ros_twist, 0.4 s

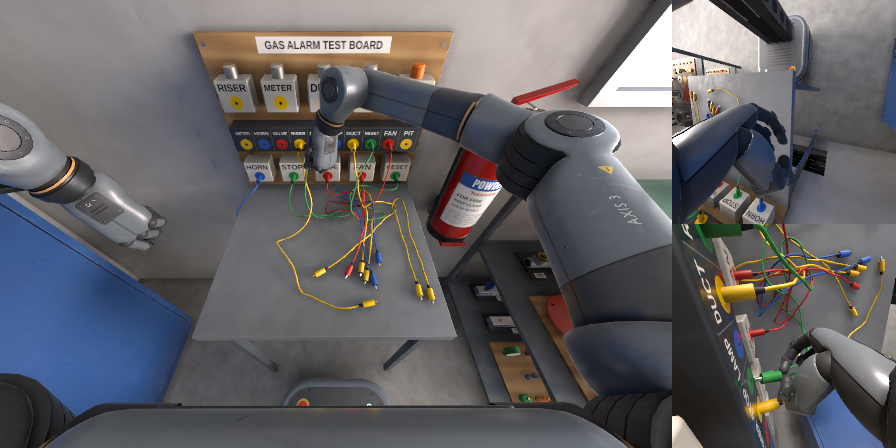R 664 74 928, 55 64 -54, -52 -24 -82, 0, tips 15 38 107, 24 53 109, 6 45 63, -14 43 56. L 408 372 954, 62 30 -72, 44 63 64, 6, tips 17 -30 107, 25 -63 109, 6 -44 75, -13 -40 67. Base. Head 0 50. Camera 127 0 1282, 65 0 -76, 0 -100 0

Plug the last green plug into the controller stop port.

right_twist: {linear: {x: 0.013, y: -0.008, z: 0.004}, angular: {x: -0.02, y: -0.02, z: 0.02}}
right_gripper: {position: 0.000}
right_thumb: {thumb_x: 0.000, thumb_y: 0.000, thumb_z: 0.000}
right_index: {index_x: 0.000, index_y: 0.000, index_z: 0.000}
right_middle: {middle_x: 0.000, middle_y: 0.000, middle_z: 0.000}
right_ring: {ring_x: 0.000, ring_y: 0.000, ring_z: 0.000}
left_twist: {linear: {x: 0.000, y: 0.000, z: 0.000}, angular: {x: 0.00, y: 0.00, z: 0.00}}
left_gripper: {position: 0.007}
left_thumb: {thumb_x: 0.000, thumb_y: 0.000, thumb_z: 0.000}
left_index: {index_x: 0.000, index_y: 0.000, index_z: 0.000}
left_middle: {middle_x: 0.000, middle_y: 0.000, middle_z: 0.000}
left_ring: {ring_x: 0.000, ring_y: 0.000, ring_z: 0.000}
cmd_vel: {linear: {x: 0.000, y: 0.000}, angular: {z: 0.000}}
head: {pan: 0.00, tilt: 0.00}
